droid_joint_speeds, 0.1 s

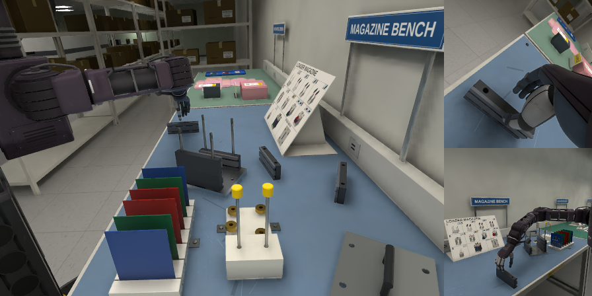R joints 92 15 -104 79 -98 42 -160, 572 78 78, 0 0 -100, 65 76 0, 36, tips 13 15 104, 18 63 105, 4 63 105, -10 64 102, -23 65 91. Torso joints 618. Base. Camera -34 -817 415, 62 66 -43, 71 -71 -6

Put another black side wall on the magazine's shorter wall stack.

[-0.20, -0.05, -0.07, -0.11, -0.16, -0.16, 0.02, 0.56, 0.000, 0.000, 0.000, 0.000, 0.000, 0.000, 0.000, 0.000, 0.000, 0.000, 0.000, 0.000, 0.000, 0.000, 0.000, 0.000, 0.000, 0.000, 0.00]
